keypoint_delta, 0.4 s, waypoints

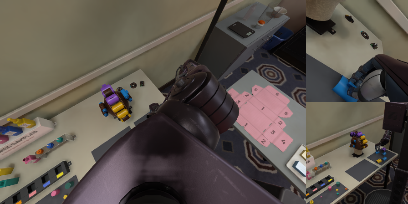R -3 756 259, 0 100 0, -45 0 89, 5, tips 13 27 105, 20 44 106, 6 46 105, -8 34 55, -18 33 50. Base. Head -51 66. Camera 1549, 0 91 41, 100 0 0

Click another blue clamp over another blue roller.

R498483505497499498503500489t501515495i498496498m499493497r500500497l500500498 B500500500 E501499
